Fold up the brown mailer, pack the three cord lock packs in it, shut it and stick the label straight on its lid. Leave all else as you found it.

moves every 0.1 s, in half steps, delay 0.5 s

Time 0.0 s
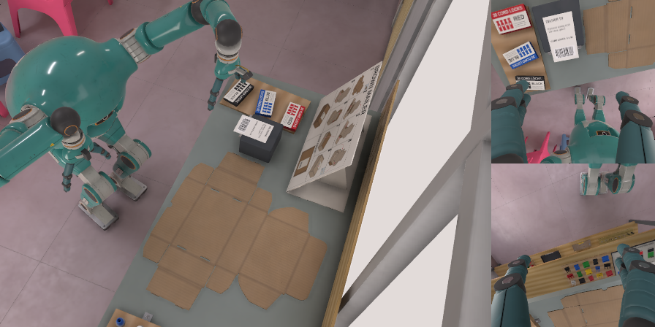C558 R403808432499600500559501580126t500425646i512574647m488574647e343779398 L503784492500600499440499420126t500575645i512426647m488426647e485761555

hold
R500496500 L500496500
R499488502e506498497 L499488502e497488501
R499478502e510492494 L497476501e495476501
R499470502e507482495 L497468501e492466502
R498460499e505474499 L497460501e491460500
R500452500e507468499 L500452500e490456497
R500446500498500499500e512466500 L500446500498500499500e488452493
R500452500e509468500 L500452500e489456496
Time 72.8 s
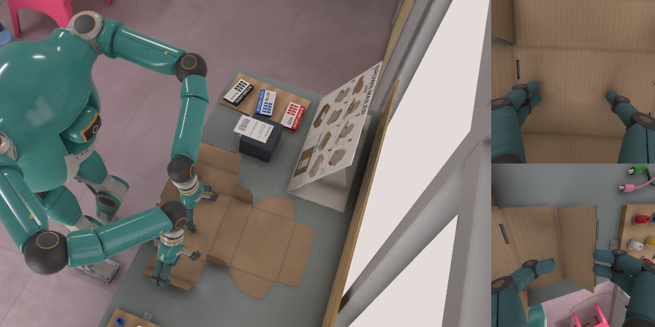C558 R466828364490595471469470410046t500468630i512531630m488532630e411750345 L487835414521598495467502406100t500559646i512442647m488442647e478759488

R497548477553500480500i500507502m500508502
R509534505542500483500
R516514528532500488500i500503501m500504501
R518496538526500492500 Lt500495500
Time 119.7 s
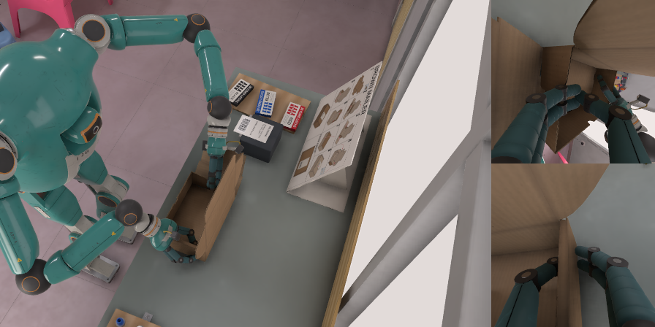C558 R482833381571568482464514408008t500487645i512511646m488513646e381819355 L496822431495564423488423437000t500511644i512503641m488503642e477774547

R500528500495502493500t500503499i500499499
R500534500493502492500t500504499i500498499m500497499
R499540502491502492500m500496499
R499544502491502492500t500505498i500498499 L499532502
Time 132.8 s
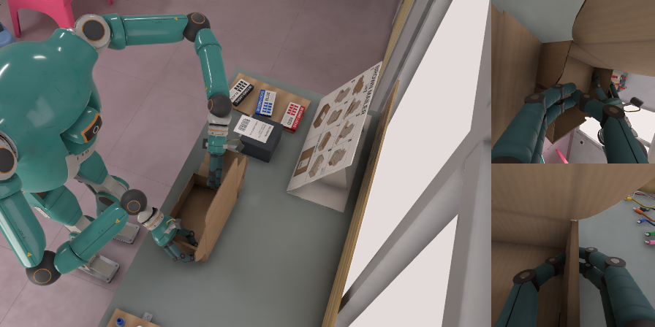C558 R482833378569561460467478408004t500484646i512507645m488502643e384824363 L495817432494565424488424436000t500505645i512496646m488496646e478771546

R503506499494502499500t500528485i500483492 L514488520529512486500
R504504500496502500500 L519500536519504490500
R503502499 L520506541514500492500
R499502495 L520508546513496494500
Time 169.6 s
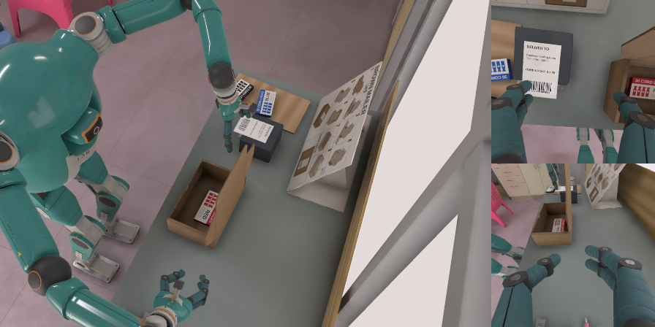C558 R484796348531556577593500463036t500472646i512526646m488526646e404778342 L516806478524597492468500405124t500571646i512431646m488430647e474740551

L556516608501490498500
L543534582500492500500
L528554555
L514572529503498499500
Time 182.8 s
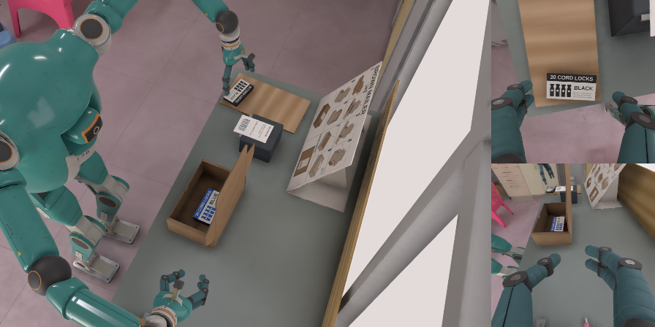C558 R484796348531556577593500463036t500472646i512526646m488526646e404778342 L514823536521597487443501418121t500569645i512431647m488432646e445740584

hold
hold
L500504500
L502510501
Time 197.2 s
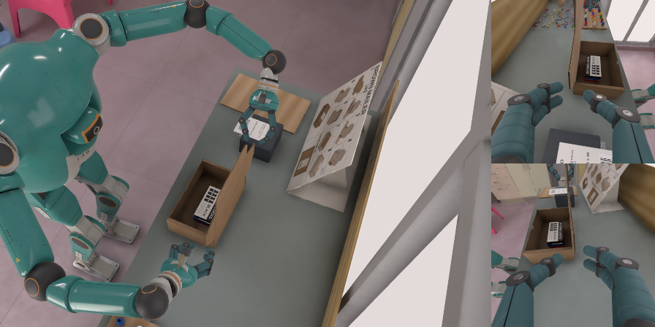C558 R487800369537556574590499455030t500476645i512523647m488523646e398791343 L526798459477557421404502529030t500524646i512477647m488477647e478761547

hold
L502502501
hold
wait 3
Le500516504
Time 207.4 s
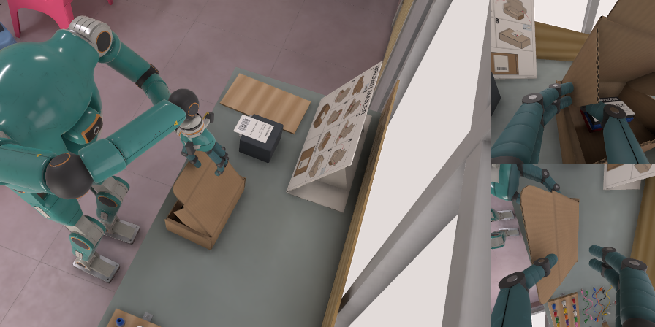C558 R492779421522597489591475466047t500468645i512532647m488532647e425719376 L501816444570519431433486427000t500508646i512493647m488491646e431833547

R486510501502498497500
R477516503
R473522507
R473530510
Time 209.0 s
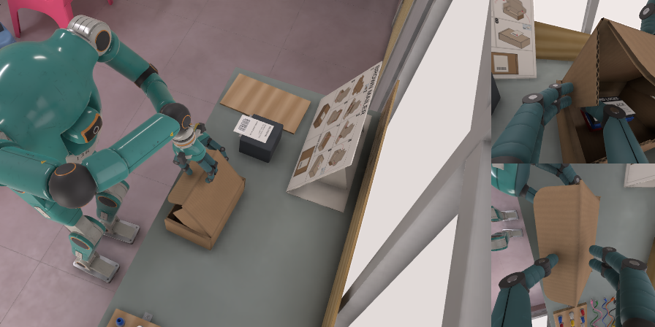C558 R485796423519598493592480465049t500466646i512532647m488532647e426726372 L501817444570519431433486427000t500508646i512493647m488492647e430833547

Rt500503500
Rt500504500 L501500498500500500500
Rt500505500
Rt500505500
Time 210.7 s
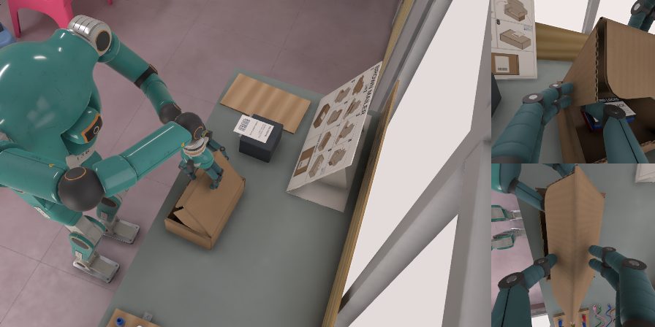C558 R488800422513599495593486465046t500467645i512529647m488530647e428729372 L501816444571518432433486427000t500508646i512493647m488491647e430833547

R501506498i500496499m500497499 L500498500501502503500t500509499i500491500m500486500
Rt500507499 L492494507501514503500m500487500
L479492516500530500500m500497500
L472496521500542500500m500504500
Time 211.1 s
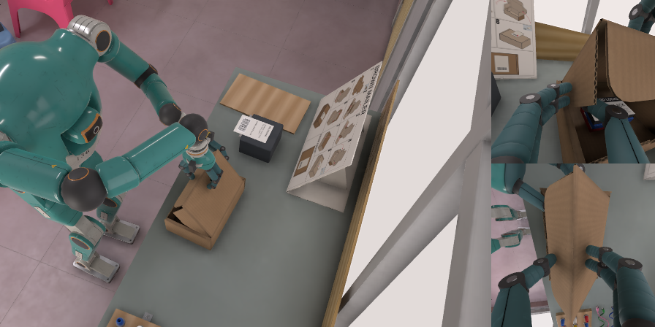C558 R487800422506600498593494465043t500466646i512527647m488526647e429731373 L501817444570518431433486427007t500512646i512489647m488487647e430833547

L470500524500550500500m500506500
L480498530500548500500
L495494536500540500500
L505492540500536500500
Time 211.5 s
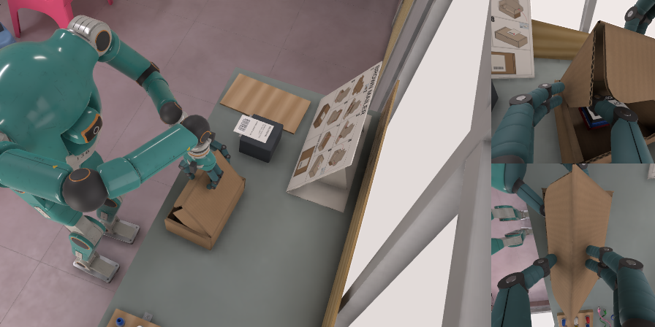C558 R487801422505600499593495465042t500467645i512527646m488526646e429731373 L499816445564520426427486433029t500522645i512479647m488473646e434827555

L526490543511524493500
L550486542522512482500
L559484534528506475500
L570482531536502470500
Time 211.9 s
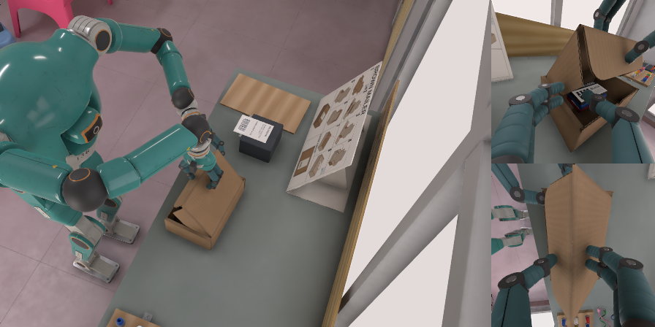C558 R487801422505600498593495465042t500467645i512527646m488526646e429731373 L493815450536520409409487461027t500522645i512479647m488478646e448799575

L576482527540498465500
R498508499499500497500 L572482532543494460500
R495512501497500494500 L561486535546494455500
R489518503494500487500 L544490539550494453500
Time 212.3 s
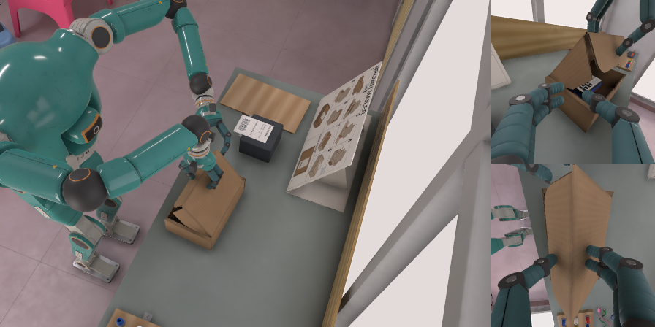C558 R487801422505600498593495465042t500467645i512527646m488526646e429731373 L500812458525527407404498474027t500522645i512479647m488479646e459768576

R485524505490500481500 L529496542550494453500
R483528506491500476500 L520500541550494453500
R483530506491500476500 L518500540550492453500
R486526504492500482500 L518500540549492454500
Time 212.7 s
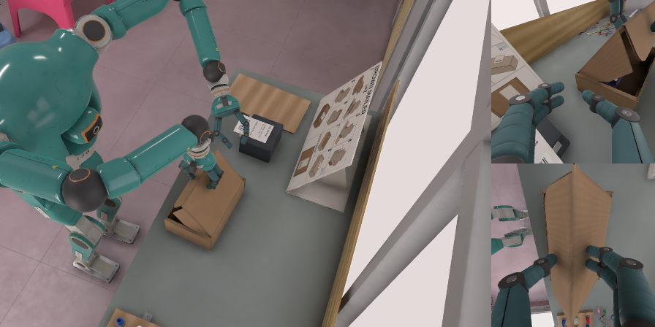C558 R487801422507600498593493465041t500467645i512527646m488525646e429731373 L516809466537545419408532476027t500522645i512479647m488479646e462750572

R492520502495500485500e498492503 L518502540549494454500e509500492
R496514500496500491500 L517502535542494462500
L513500526531496469500
L507502516519496483500
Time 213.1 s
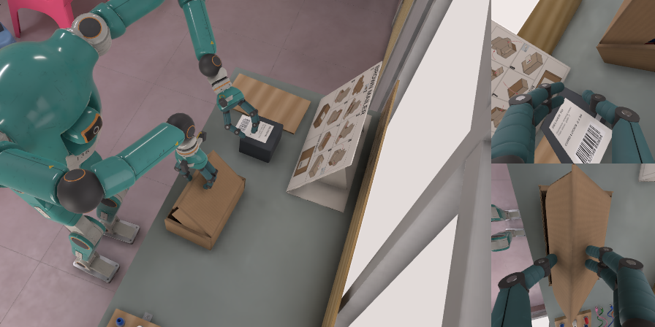C558 R483805424522597492591477466041t500468645i512526646m488525646e427729371 L522808475559555440428568491027t500522645i512479647m488479646e461746573

L503502506508498493500
L500500500501500498500
hold
hold
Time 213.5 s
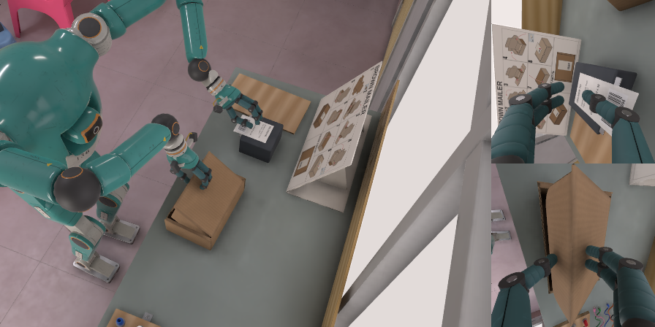C558 R481808425531594489588467467041t500468645i512526646m488525646e426727371 L526808484578550461452586514027t500522645i512479647m488479646e463747571

R501508498498500499500
R498512499497500494500
R496518500495502488500
R495522501493502484500
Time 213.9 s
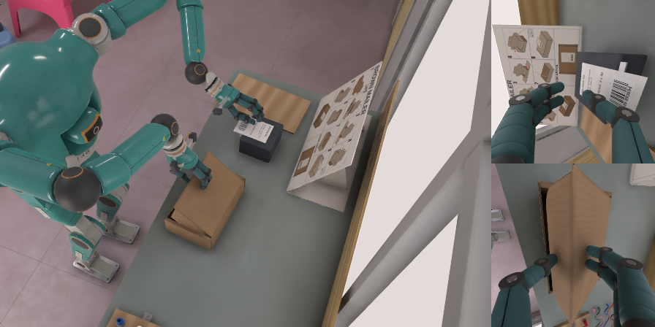C558 R481808425531594489588467467041t500468645i512526646m488525646e426727371 L527808486581547465457588519027t500522645i512479647m488479646e463747571

R494526503491500483500
R495526501491500483500
R496524500492500486500
R498520499493500489500
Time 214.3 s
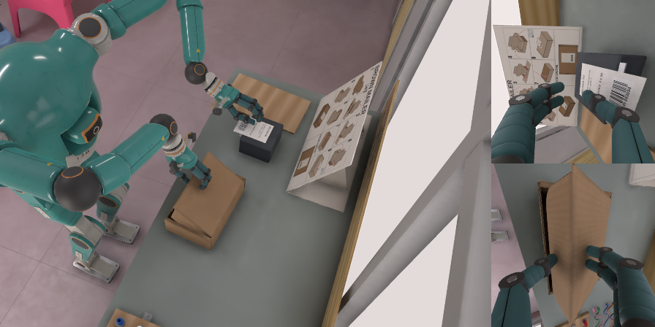C558 R481809425535593487587463467041t500468645i512526646m488525646e427727372 L527808486581547465456588519027t500522645i512479647m488479646e463747571

R501514498495502493500
R501508498
R502506497500500500500
hold
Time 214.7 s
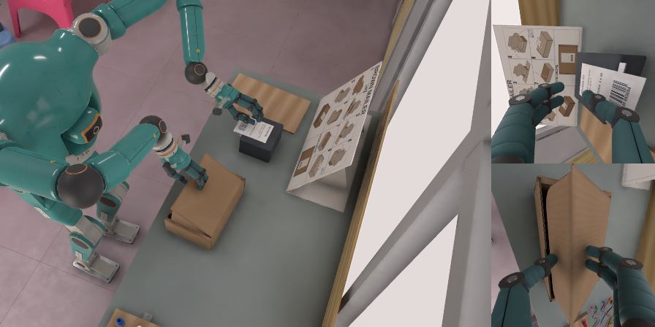C558 R479813426546587482582451470041t500468645i512526646m488525646e428728374 L527808486581547465456588519027t500522645i512479647m488479646e463747571

Rt500505499m500498500
R501504498501500505500t500502500i500498500m500499500
R498504499505500512500t500499500i500501500m500501500
R496504500507500516500t500498500i500502500m500502500e495496493
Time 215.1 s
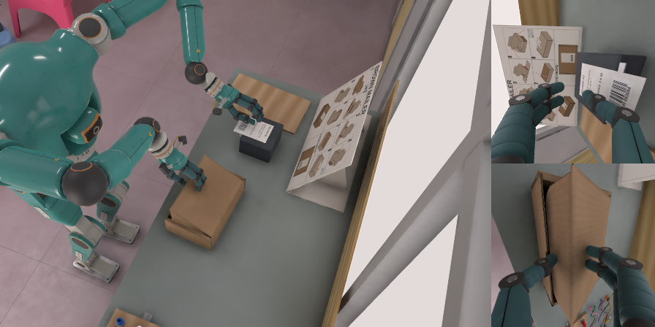C558 R479814426550584480579446471040t500468645i512526646m488525646e429729375 L527808486581547465456588519027t500522645i512479647m488479646e463747571

R493504501508500518500t500498500i500502500m500503500
R492504502508500518500t500496500i500503500m500503500
R492502502506502517500t500491500i500510500m500511500
R490502501507500516500t500493500i500512500m500513500
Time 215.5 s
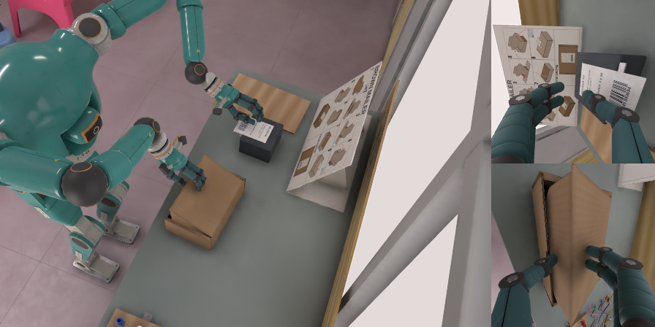C558 R479814426548586481580448471042t500467646i512527646m488526646e429729374 L527808486581547465456588519027t500522645i512479647m488479646e463747571

R492500502507500516500i500511500m500512500
R495502501i500508500m500508500
R496508502m500501500
R494514503i500498500m500497500
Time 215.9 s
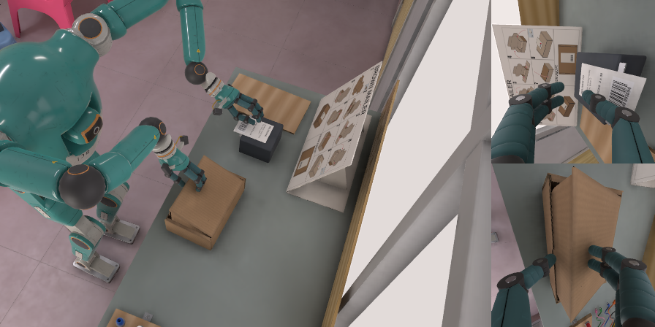C558 R477815427537592486586460468051t500464645i512533646m488532646e428729373 L527808486581547465456588519027t500522645i512479647m488479646e463747571

R490520506i500496500
R490526506i500494501m500495501
R491526504m500494501
R491524504i500493500
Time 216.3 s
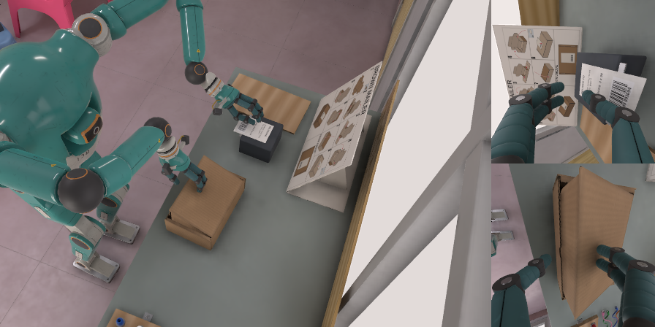C558 R475815427530595489589468467069t500458645i512545646m488544646e428730372 L527808486581547465456588519027t500522645i512479647m488479646e463747571

R491524504i500493500m500494500
R494522503m500494500
R495518501i500494500e502502504
Rm500494500
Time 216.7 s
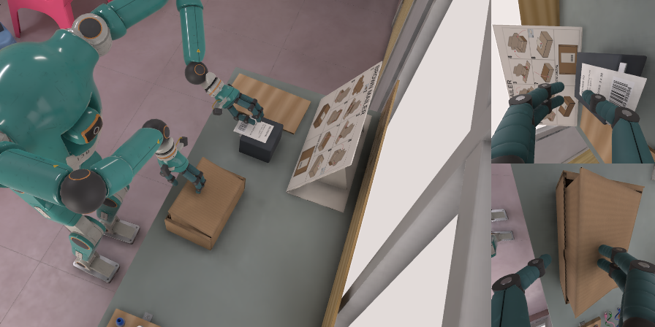C558 R474819428530595489589468467069t500458645i512545647m488544647e429732372 L527808486581547465456588519027t500522645i512479647m488479646e463747571

hold
Rm500496499 L500502500
hold
Rt500502500i500495499m500495499
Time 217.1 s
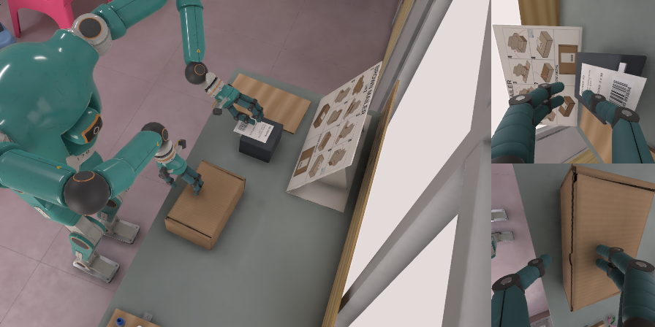C558 R472823428530595489589468467066t500458645i512541647m488542647e430734373 L527808486581547465456588519027t500522645i512479647m488479646e463747571

R498498499t500505500i500494500m500494500
R498488499501500503500i500495500
R503468486507510504500t500505500i500495500m500495500
R515450465515522506500t500505500i500495500m500495500
R525450443525538509500t500505500i500495500m500495500
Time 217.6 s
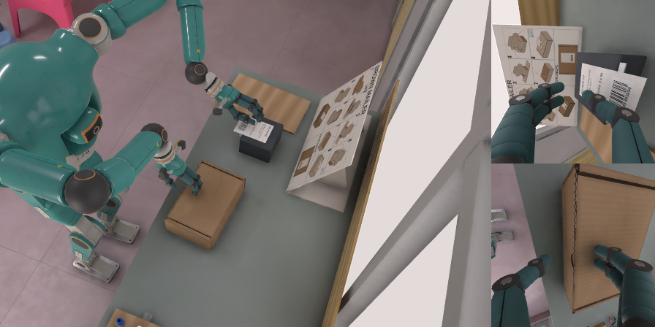C558 R472823428530595489589468467064t500458646i512540647m488539646e430733373 L527808486581547465456588519027t500522645i512479647m488479646e463747571

R534462432533550512500t500505500i500495500m500495500
R542478430536556514500t500505500i500495500m500495500
R546494436538556515500t500505500i500495500m500495500e475526458
R545502441539556513500t500505500i500495500m500495500
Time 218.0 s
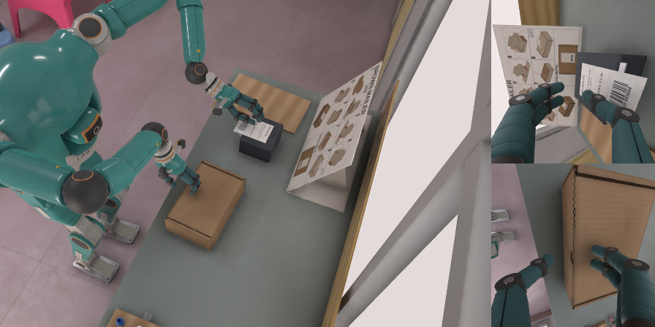C558 R473819426528596491587471461053t500463646i512534647m488533646e426731369 L527808486581547465456588519027t500522645i512479647m488479646e463747571

R545504441537556512500t500505500i500495500m500496500
R546506439536556514500t500505500i500495500m500496500
R545506441536556514500t500505500i500495500m500496500
R544506442536558514500t500505500i500495500m500496500
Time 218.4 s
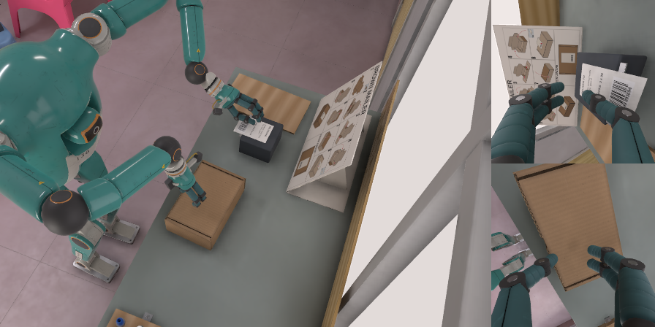C558 R480812413518598506568492427041t500469646i512528647m488528646e419735357 L527808486581547465456588519027t500522645i512479647m488479646e463747571

R543506441537558512500t500505500i500495500m500496500
R543506441537556512500t500505500i500495500m500496500e496532491
R543504441534554513500t500505500i500495500m500496500
R536504454528546511500t500505500i500495500m500496500
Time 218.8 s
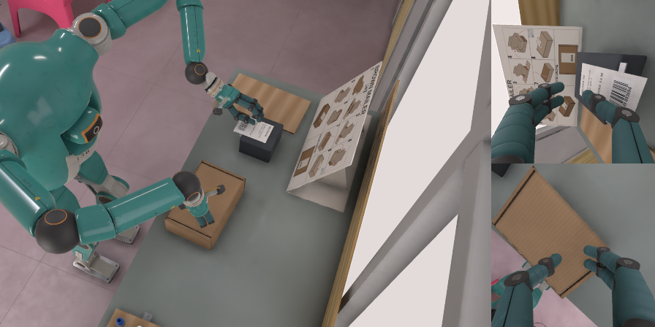C558 R490812400514595526531521407030t500476646i512522647m488523646e417743351 L527808486581547465456588519027t500522645i512479647m488479646e463747571

R525506468521534507500t500505500i500495500m500496500
R514500483512518502500t500505500i500495500m500496500
R504500493t500505500i500495500m500496500
Rt500505500i500495500m500495500
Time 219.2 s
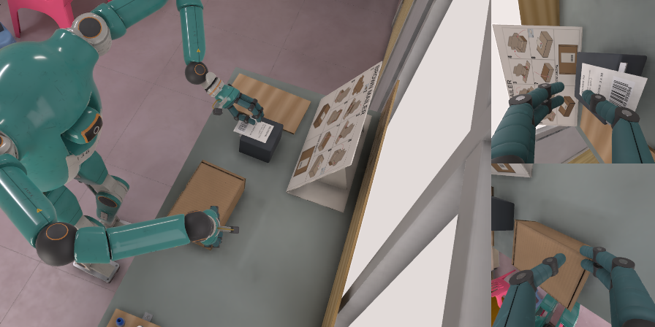C558 R500813388520587545487547413018t500482646i512517647m488518646e416750349 L527808486581547465456588519027t500522645i512479647m488479646e463747571

Rt500505500i500495500m500495500
Rt500505500i500495500m500495500
Rm500495500 B494500500
Rt500501500i500499500m500498500 B480501500
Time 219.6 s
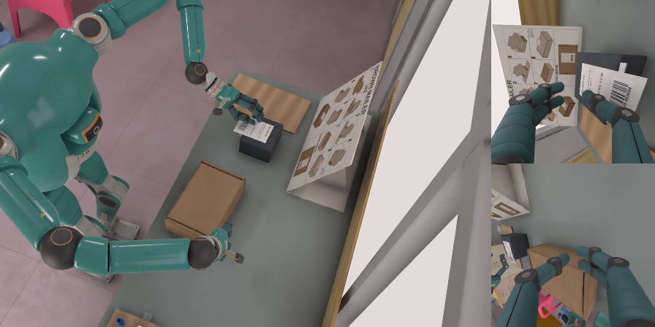C558 R505814382526582551467557425007t500488646i512511647m488513646e416754349 L527808486581547465456588519027t500522645i512479647m488479646e463747571

Rt500504498i500496498m500497499 B464502500
Rt500509496i500493497m500495498 B455503500
Rt500513494i500489495m500491496 B455503500
R503502499500502500500t500508496i500493497m500495497 B465503500
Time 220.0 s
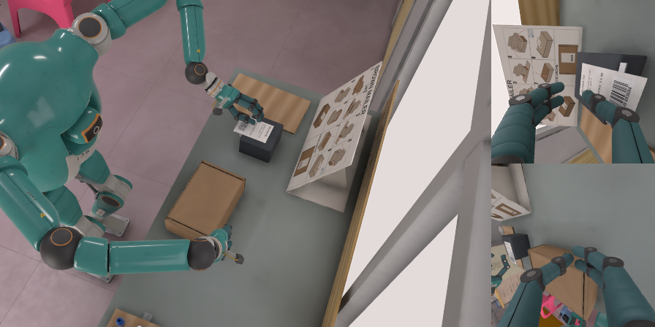C558 R505814382526582551467557425000t500493646i512505647m488508647e416754350 L527808486581547465456588519027t500522645i512479647m488479646e463747571

R506506497t500501500i500498500m500501500 B482501500
Rm500501500
Ri500498499
Rt500501499i500498499m500499500
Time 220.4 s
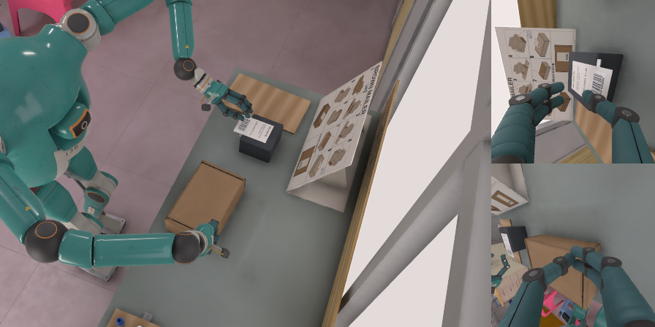C558 R490813389526582551468557425000t500496645i512504646m488505646e400754357 L512808492581547465457588519027t500522645i512479647m488479646e447747578

hold
hold
R500500500t500502499
hold
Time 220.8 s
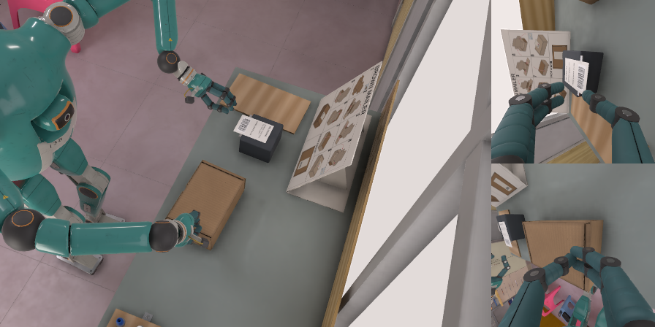C558 R484814392526582551467557425000t500496645i512504647m488506646e395754358 L506808495581547465456588519027t500522645i512479647m488479646e443747580

hold
hold
hold
hold
